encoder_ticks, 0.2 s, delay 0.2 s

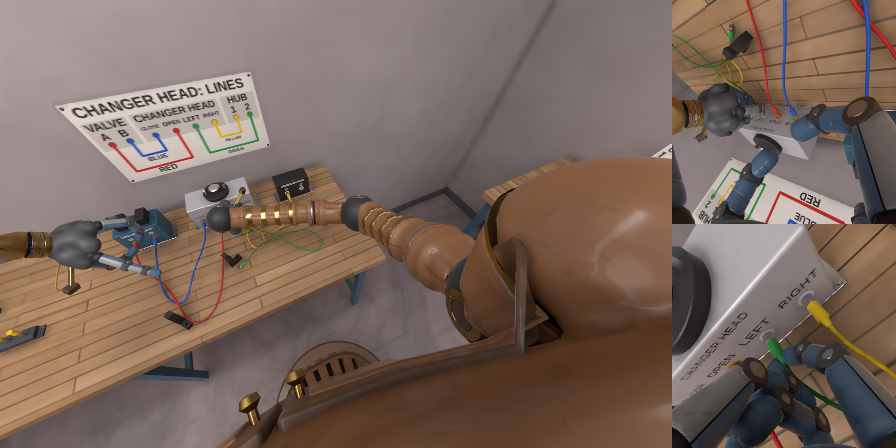R joints 12 53 -84 84 13 -78 -106, 805 102 54, 66 -1 -75, -75 0 -66, 0, tips 0 28 137, 10 2 177, 0 -24 93, -10 2 178. L joints 77 85 -100 104 111 -53 -49, 677 358 212, 26 -56 -79, -33 71 -62, 26, tips 0 23 163, 146 0 157, 0 -23 163, -146 0 158. Torso joints 393. Base. Camera 101 -28 807, 52 -26 -81, -44 -90 0
2184,2653,1089,3005,2194,1164,843,0,0,28,137,10,2,177,0,-24,93,-10,2,178,2924,3017,908,3226,3309,1447,1491,26,0,23,163,146,0,157,0,-23,163,-146,0,158,393,0,0,2048

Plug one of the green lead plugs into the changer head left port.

2184,2651,1089,3006,2186,1163,847,0,0,33,125,-5,-7,168,0,-23,104,5,-7,169,2924,3016,908,3226,3309,1447,1491,26,0,23,163,145,0,158,0,-23,163,-146,0,158,393,0,0,2048
